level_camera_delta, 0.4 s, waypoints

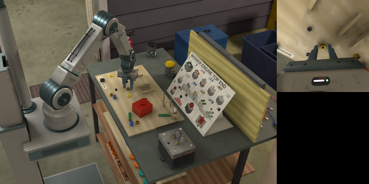R -62 1182 1535, 0 100 0, 93 0 -36, 34. Base. Camera 1926, 0 62 78, 100 0 0

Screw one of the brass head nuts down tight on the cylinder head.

R500503500500500500500 B500500500
